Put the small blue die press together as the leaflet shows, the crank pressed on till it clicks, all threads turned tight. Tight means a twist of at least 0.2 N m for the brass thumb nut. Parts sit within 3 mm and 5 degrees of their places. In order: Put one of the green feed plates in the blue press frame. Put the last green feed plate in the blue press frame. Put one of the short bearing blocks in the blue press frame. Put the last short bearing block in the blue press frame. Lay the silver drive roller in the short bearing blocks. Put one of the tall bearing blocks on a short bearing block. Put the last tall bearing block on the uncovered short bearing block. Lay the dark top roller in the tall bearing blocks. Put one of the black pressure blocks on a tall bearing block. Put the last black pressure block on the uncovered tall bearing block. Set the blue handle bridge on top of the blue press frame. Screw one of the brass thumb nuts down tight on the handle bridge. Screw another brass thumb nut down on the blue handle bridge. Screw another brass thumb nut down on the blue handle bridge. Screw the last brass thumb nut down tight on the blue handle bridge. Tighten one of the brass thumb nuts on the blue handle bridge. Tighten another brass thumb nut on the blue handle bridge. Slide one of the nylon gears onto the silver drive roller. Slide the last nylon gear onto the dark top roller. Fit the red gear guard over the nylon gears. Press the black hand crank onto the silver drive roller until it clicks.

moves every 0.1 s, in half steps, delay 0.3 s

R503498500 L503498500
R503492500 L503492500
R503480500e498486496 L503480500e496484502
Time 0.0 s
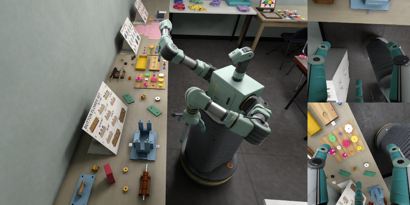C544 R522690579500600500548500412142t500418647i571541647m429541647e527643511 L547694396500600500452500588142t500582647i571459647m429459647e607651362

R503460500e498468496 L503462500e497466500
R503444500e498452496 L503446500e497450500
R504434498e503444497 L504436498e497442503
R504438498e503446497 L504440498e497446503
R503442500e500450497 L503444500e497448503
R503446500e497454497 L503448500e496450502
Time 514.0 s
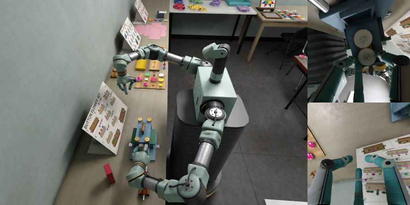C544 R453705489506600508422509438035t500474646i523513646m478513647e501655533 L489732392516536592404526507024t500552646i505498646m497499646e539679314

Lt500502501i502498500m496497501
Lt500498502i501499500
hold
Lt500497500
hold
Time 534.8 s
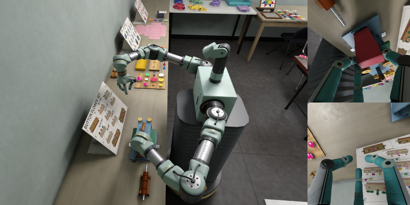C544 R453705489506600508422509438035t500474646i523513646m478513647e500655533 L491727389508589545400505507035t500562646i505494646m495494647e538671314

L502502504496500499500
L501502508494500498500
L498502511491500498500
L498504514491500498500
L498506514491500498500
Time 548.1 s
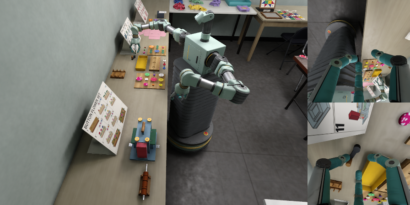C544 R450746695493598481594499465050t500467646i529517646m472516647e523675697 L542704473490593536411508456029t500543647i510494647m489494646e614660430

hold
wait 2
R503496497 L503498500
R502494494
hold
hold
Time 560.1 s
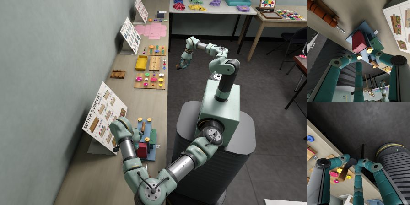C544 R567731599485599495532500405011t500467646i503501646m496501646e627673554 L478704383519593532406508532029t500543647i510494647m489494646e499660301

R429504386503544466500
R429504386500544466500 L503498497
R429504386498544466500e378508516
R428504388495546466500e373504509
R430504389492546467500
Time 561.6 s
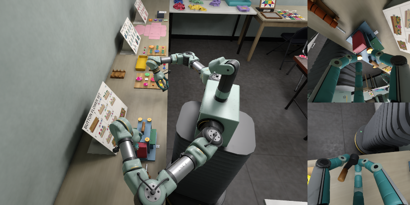C544 R522735526545582465439500421011t500467646i503501646m496501646e566683552 L478704383519593533406508532029t500543647i510494647m489494646e499660301

R435506391472544481500
R435506391470546482500e465592446
R435508391469546487500e474600441
R438508391468546488500e483604437
R438508391467546490500e489602433
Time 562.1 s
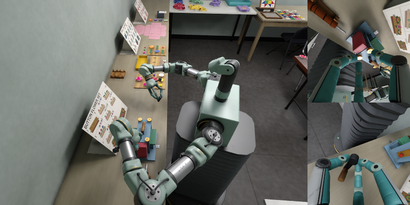C544 R507736501542564436416500445011t500467646i503501646m496501646e553698543 L478704383519593533405508532029t500543647i510494647m489494646e499660301

R438506391467546492500e495602427
R437506390466546494500
R438508391466544497500
R444514399469540499500
R453522414475534502500
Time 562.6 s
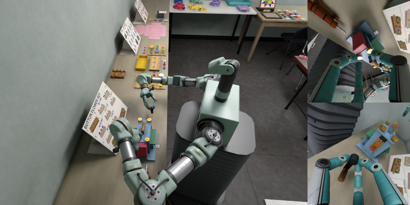C544 R490738473518540410402500481011t500467646i503501646m496501646e550725525 L478704382519593533406508532029t500543647i510494647m489494646e499660301

R472528441485522503500
R486528467492512501500
R498520487
hold
R503500500502500501500
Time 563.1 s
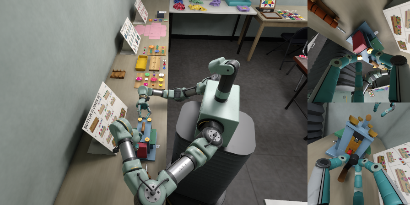C544 R479742454495521402400500505011t500467646i503501646m496501646e552739510 L478704382519593533406508532029t500543647i510494647m489494646e499660301

hold
hold
hold
R503498503
hold
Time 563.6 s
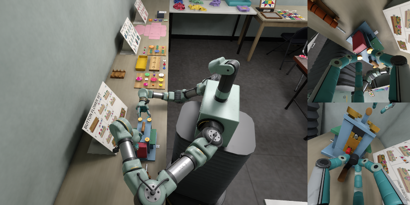C544 R478744453494521402400500507011t500467646i503501646m496501646e552740510 L478704382519593533406508532029t500543647i510494647m489494646e499660301

hold
hold
hold
hold
hold
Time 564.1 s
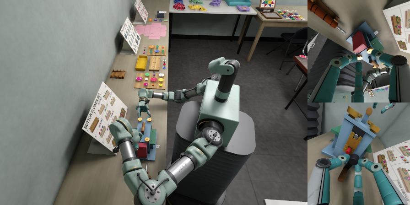C544 R478744453494521402400500507011t500467646i503501646m496501646e552740510 L478704382519593533406508532029t500543647i510494647m489494646e499660301

R505498504
hold
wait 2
R503496497505498504500
R504496493508496507500
R504496493509494508500
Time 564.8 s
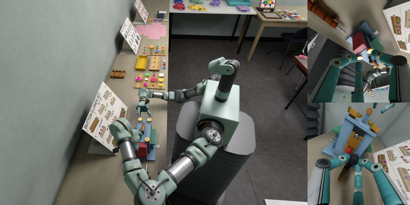C544 R478744453494521402400500507011t500467646i503501646m496501646e553740510 L478704382519593533406508532029t500543647i510494647m489494646e499660301

R504496495508496507500
R503496497
hold
hold
hold
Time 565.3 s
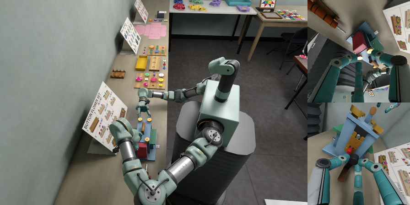C544 R479744452495526403400495504011t500467646i503501646m496501646e552739511 L478704382519593533406508532029t500543647i510494647m489494646e499660301

R514496499502498501500
R527498497
R531498498503498500500
R525498498
hold
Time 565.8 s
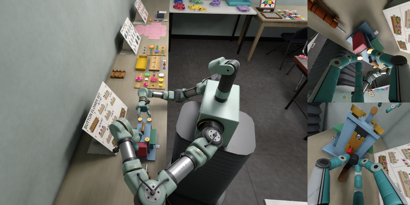C544 R480744452496526404400495503011t500467646i503501646m496501646e553739511 L478704382519593533406508532029t500543647i510494647m489494646e499660301

R508498499
R504496493
R502496486
R502498483
R500498484
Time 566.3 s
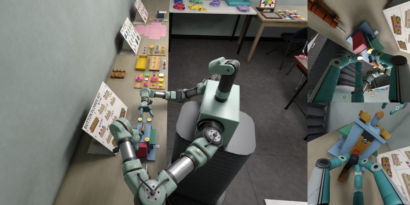C544 R483744451496527404400495502011t500467646i503501646m496501646e555740512 L478704382519593533406508532029t500543647i510494647m489494646e499660301

hold
hold
R503498500
hold
hold
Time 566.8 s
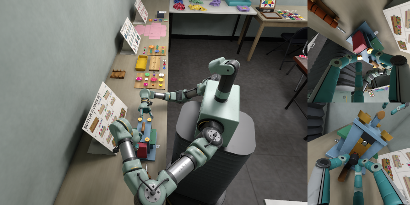C544 R483744448496527404400495502011t500467646i503501646m496501646e555741510 L478704382519593533406508532029t500543647i510494647m489494646e499660301

R502496494500500503500t500526489i470483472m531484472e496504489
R502496486500500506500t500532485i465480463m536481463
R501496480499500507500i464480462m537481462
R501496477500500506500
R501496472i467480464
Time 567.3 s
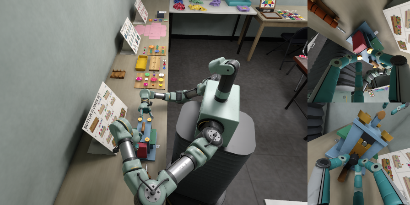C544 R483744448496528404400494502010t500468646i503501646m496501646e555741510 L478704382519593533406508532029t500543647i510494647m489494646e499660301

R502494467
R500494463i469479465
R500492466i470480466
R502490467
R502490467
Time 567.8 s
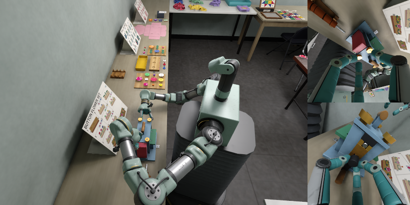C544 R483745445495528404400491502011t500470645i497501644m493496646e555743507 L478704383519593532406508532029t500543647i510494647m489494646e499660301

hold
hold
hold
R503490481
R504492493
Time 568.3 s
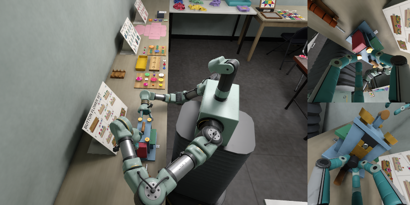C544 R483745444495529404400491502013t500469645i497501643m492495646e554743507 L478704383519593532406508532029t500543647i510494647m489494646e499660301

R503492500
R502492504
R502492507
R502492510
R502492510
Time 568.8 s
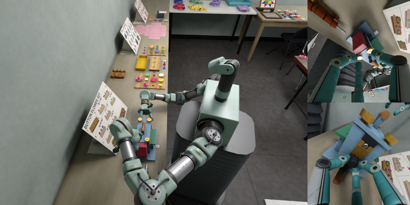C544 R483745445496528404400491502013t500470645i497501643m492495646e554742508 L478704382519593533405508532029t500543647i510494647m489494646e499660301

R502492510m541486461
hold
hold
hold
Rt500502498i490491490m523497485
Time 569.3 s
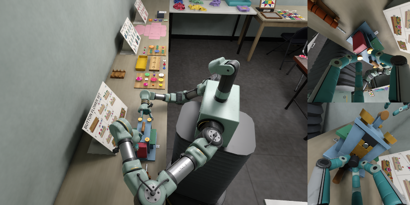C544 R483745445495528404400491502013t500470645i497502643m491495647e555742508 L478704382519593533405508532029t500543647i510494647m489494646e499660301

Rt500484500i512503503m499511500
Rt500479499m499511500
Rt500479499i511503503
Rt500495500
Rt500506501
Rt500510502
R502498501t500507502
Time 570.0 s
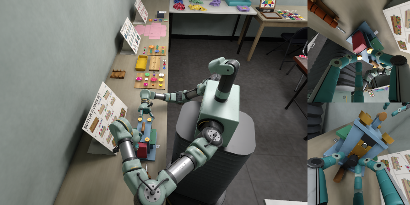C544 R483744447495527404400491502032t500449644i508505646m491505647e555742509 L478704383519593533406508532029t500543647i510494647m489494646e499660301

hold
hold
hold
hold
R503498503497502495500
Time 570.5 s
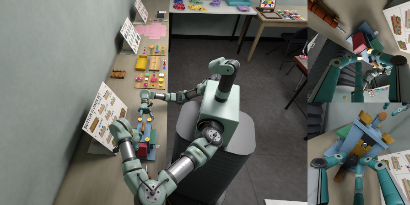C544 R483744447495528404400491502026t500459647i510505647m490506647e555742509 L478704382519593533406508532029t500543647i510494647m489494646e499660301

R505498504495502488500
R503500505493504483500
R503498505493504483500
R503500505493504483500
R503498505493504483500
R503498505493504483500
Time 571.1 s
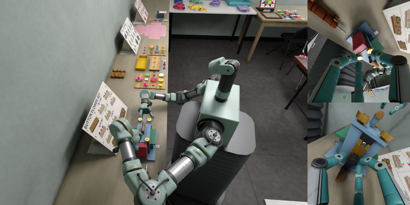C544 R483745447496525403400500504026t500459647i510505647m490506647e555742508 L478704382519593533406508532029t500543647i510494647m489494646e499660301

R502498504493502486500
hold
R503498503498500496500
hold
hold
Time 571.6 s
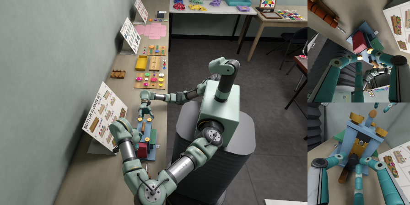C544 R483745448496521402401511506026t500459647i510505647m490506647e556743508 L478704382519593533406508532029t500543647i510494647m489494646e499660301

hold
Rt500504500i496498500m504498500
Rt500505500i495497500m504497500
Rt500505500m505497500
Rt500505500i496498500m504497500
Rt500505500
Rt500505500i497499499
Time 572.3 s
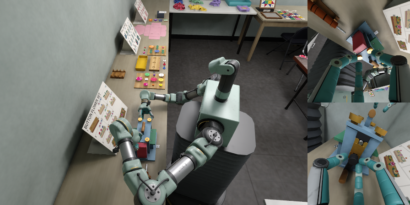C544 R483745448496521402401512506020t500462647i507504647m493504647e555743508 L478704382519593533406508532029t500543647i510494647m489494646e499660301

Rt500503499i494497497m506498497
Rt500509497i486493491m514493491
R502498501500500506500t500515494i479489484m521489484
R502496501501500511500t500518494i476488482m524488482
R502496501501500514500
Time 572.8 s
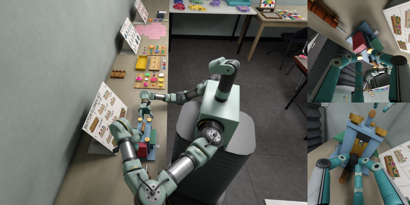C544 R483745448496521402401512506015t500466647i506502648m494502648e555743508 L478704382519593533406508532029t500543647i510494647m489494646e499660301

R503494503501500517500m520488485
R503494503501500517500t500518494
R503494503501502517500
R502496501500500513500
hold
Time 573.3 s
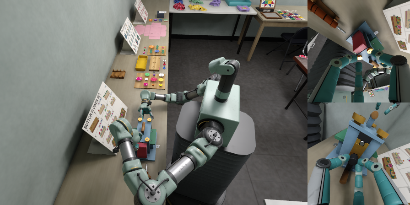C544 R483744448494521402400502506010t500467646i504501646m498502646e556743508 L478704382519593533406508532029t500543647i510494647m489494646e499660301

R502496501500500503500
hold
hold
hold
Rt500488500i501503499m495502500
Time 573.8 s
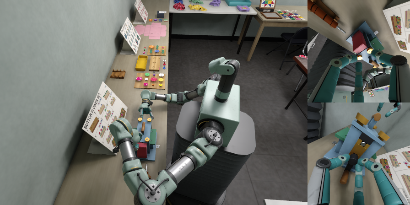C544 R483744448493521402400496506010t500467646i504501646m498501646e557744508 L478704382519593533406508532029t500543647i510494647m489494646e499660301

Ri503505500
Rt500488500i504504500
R504498501t500491500i504504500m496503500
Rt500499500i504502500m496503501
Rt500502500i502501500
hold
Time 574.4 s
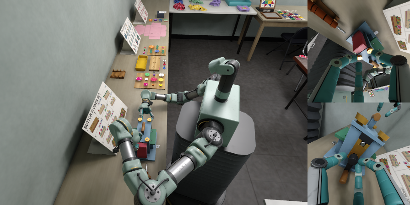C544 R483744448493521402400496507024t500455646i508504646m493503646e557744508 L478704382519593533406508532029t500543647i510494647m489494646e499660301

hold
Rt500501500
hold
hold
hold
hold
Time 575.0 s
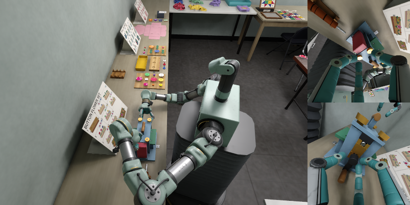C544 R483744448493521402400496507029t500456646i510506646m490506647e557744508 L478704382519593533406508532029t500543647i510494647m489494646e499660301

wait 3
R504484514t500512500i511506501m490506500
R505468528t500504500i524514500m476514500
R505450549t500493500i530518500m470517500
R507440562e493474536
R508434576
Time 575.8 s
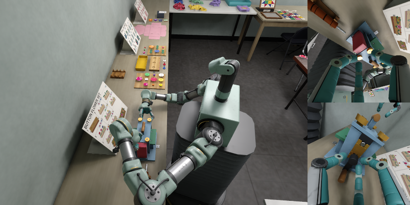C544 R483742450493521402400496507036t500464647i518510647m482510647e557743510 L478704382519593533406508532029t500543647i510494647m489494646e499660301

R509432584t500497500
R509434582i502501500
R508442573
R507456553
R504472535
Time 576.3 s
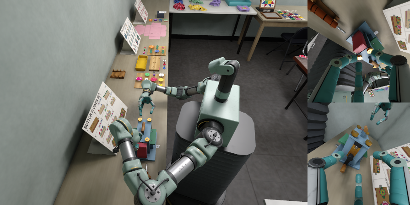C544 R484729466493521403400496507079t500452647i541524647m459523647e557735520 L478704382519593533406508532029t500543647i510494647m489494646e499660301

R504484517
hold
hold
hold
hold
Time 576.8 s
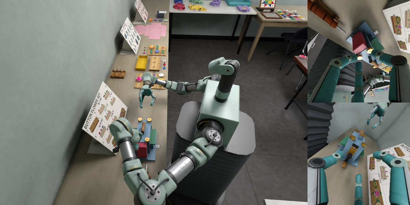C544 R485723474493521402400496507080t500452647i541524647m459524647e557731525 L478704382519593533406508532029t500543647i510494647m489494646e499660301

hold
hold
hold
hold
hold
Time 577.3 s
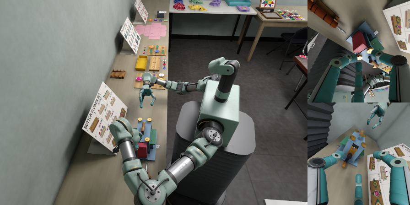C544 R485723474493521402400496507080t500452647i541524647m459524647e557731525 L478704382519593533406508532029t500543647i510494647m489494646e499660301

hold
hold
hold
hold
hold
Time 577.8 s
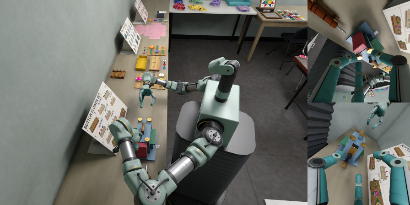C544 R485723474493521402400496507080t500452647i541524647m459524647e557731525 L478704382519593533406508532029t500543647i510494647m489494646e499660301

done
